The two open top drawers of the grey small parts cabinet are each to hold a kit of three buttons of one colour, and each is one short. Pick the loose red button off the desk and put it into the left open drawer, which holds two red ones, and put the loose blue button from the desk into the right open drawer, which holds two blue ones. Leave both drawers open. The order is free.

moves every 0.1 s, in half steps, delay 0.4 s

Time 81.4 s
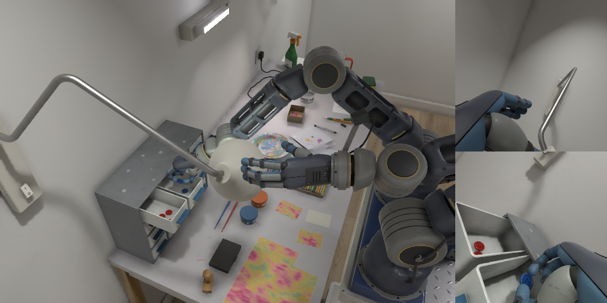C542 R458710439471595494405470497009t515523591i515553592m505538555r491536548e557619448 L516616367436526572576512564081t513510603i518411604m503411605r489410602e646597357

Rt500501500i500499500
Rt500499500i500501500
R503498500t500496500i499503500
Rt500495501i499505500
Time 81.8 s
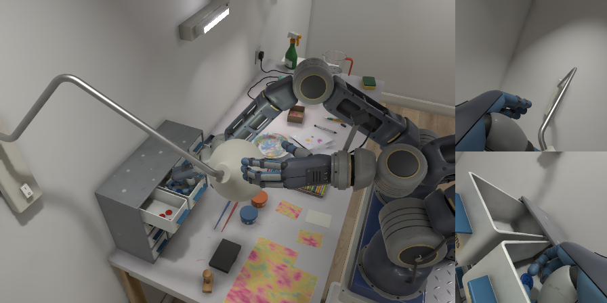C542 R456720439475597494403475497009t514523591i515553592m505538555r491536548e552627448 L516616367436526572576512564081t513510603i518411604m503411605r489410602e646597356

Rt500497500i499505500m500499503r500499503
Rm500499505r500499505
Rm500499506
Rm500500505r500499504
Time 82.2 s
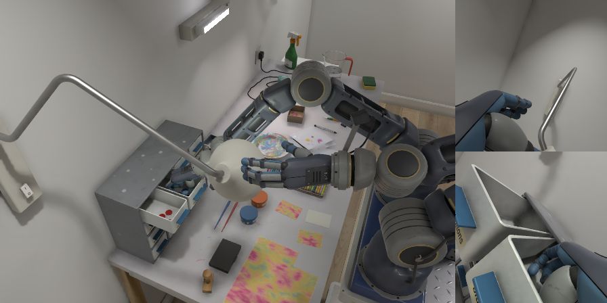C542 R456723439476597494403476497010t514523591i515553592m505538555r491536548e551628448 L516616367436526572576512564081t513510603i518411604m503411605r489410602e646597356

Rr500499503
hold
hold
R506480499
